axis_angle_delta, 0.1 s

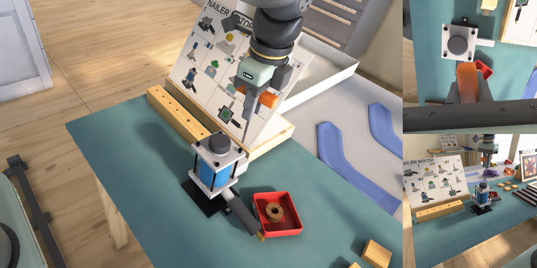R 570 -90 1118, 0 0 -100, 98 21 0, 19. Camera 200 -342 1474, 49 51 -71, 78 -62 9

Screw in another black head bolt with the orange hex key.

position: 0.0 0.0 -0.7; rotation: 0.01 -0.01 1.00 27.0; gripper: 0.0
